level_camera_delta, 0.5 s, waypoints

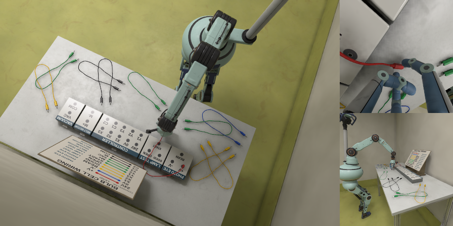R 136 1502 374, 2 100 10, 26 -10 96, 33, tips 0 29 102, 20 11 147, -20 11 146. Base. Camera 1531, 11 95 30, 99 -11 0

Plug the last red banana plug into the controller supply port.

R502513502501499499498t500500500i496498501m503499501 B500500500
